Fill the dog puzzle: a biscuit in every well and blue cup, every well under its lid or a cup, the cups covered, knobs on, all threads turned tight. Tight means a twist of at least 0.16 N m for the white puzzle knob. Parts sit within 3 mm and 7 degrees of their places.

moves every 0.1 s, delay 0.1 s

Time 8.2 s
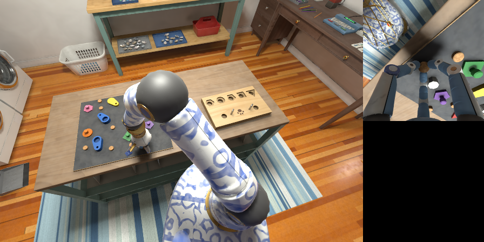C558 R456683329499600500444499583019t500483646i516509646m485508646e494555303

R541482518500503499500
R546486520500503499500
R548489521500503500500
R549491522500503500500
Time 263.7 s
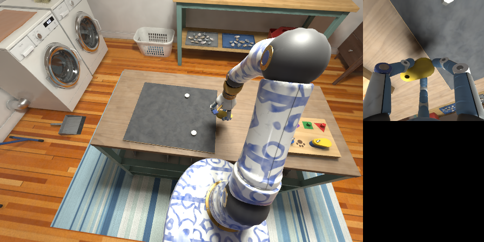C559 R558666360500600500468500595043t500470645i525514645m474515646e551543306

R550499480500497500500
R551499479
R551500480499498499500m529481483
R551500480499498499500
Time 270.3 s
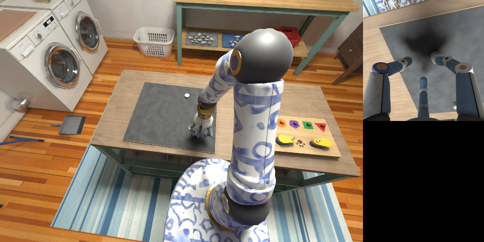C559 R523679345501600499433501574055t500464647i531518647m469518646e532545308

R484503502
hold
R500501500
R500501500
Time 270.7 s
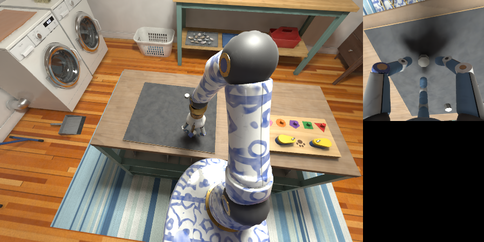C559 R518680345500600499432501574055t500464647i531518647m469518646e530546309

Rt500503500i497498500m502499500
Rt500505500i495497500m504498500
Rt500505500i495497500
Rt500505500i495497500m504498500
Rt500501500i498499500m501500500
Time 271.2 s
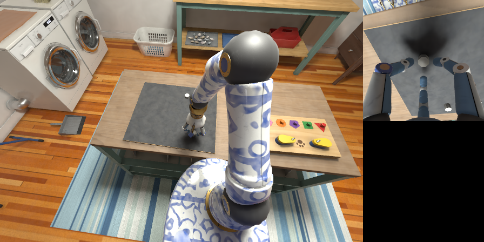C559 R518680345500600500432500574046t500470647i526515647m473516646e530546309

Rt500507498i491495497m508495498
Rt500501500i499499500m501499500
R500503500t500504499i495497498m504497499
R500505500t500498501i503502501m499501501
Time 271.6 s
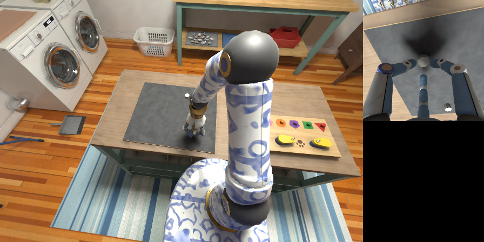C559 R518680345500600500432500574035t500474646i521512646m477513646e530546309

R500507500
R500509500501500500500
R500512500
R500513499
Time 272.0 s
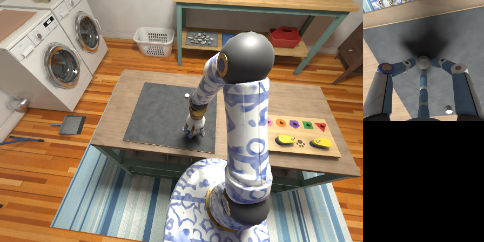C559 R518683345500600500432500574038t500473647i523514646m477514646e530547311

R500511500
R500508500
hold
R500502500
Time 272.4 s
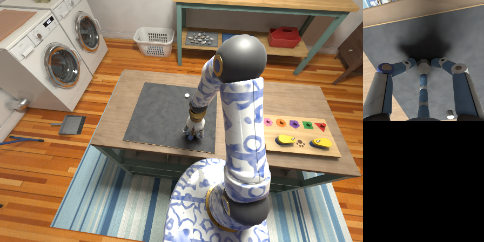C559 R518687345500600500432500574039t500472647i524514647m477514647e529550314

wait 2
Rt500503500i498498500m502498500
Rt500505500i496497500m504497500
Rt500505500
Rt500505500i496498500m504498500
Rt500505500i496498500m504498500
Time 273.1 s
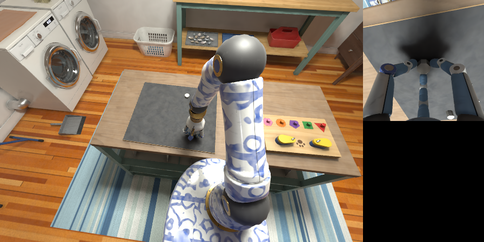C559 R518687345500600500432500574031t500477647i521512647m480512647e529550314

Rt500505500i495498500m504498500
Rt500503498i496498498m504498498
Rt500509496i489493494m511493494
Rt500514492i482489489m518489489
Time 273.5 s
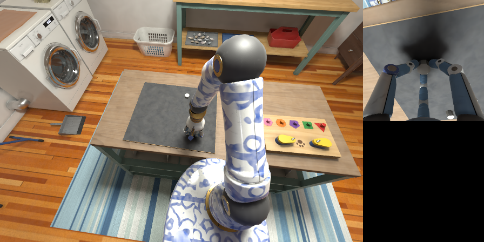C559 R518687345500600500432500574026t500480647i519511647m482511647e529550314

Rt500516492i480488488m520489488
R500499500i481489489m519489489
R500490500
R502479499500499500500m518489490
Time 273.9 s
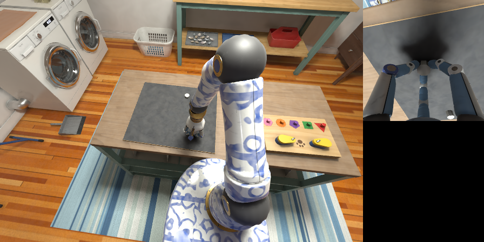C559 R518686345500600500432500574023t500481646i517510646m483510645e529550314

R513470497500495500500
R526466497500492500500
R539472496499488500500
R549480495499484499500
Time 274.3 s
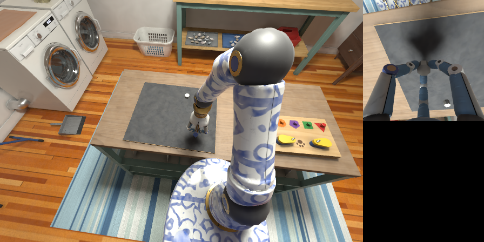C559 R524674345500600501428499569023t500481646i517510646m483510645e535542304

R554488494500482499500e526489481
R555492493500483499500e524492484
R556494493499483499500e524495486
R556496494500482499500
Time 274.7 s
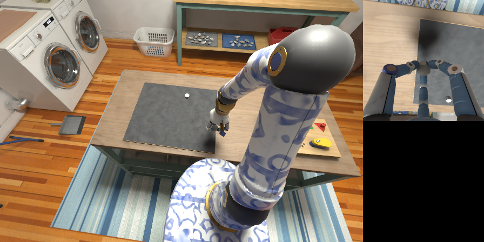C559 R546667342500600501413499549023t500481646i517510646m483510645e548537297

R555497494500482499500
R556497493500482499500
R556498493500482499500
R555499493500482499500
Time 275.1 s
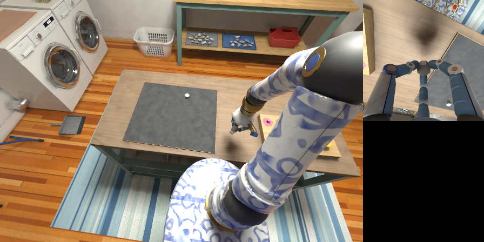C559 R570665339499600500403499524023t500481646i517510646m483510645e559537292

R555499493500482499500
R555499493500482499500
R556500493500482499500
R556500493500482499500
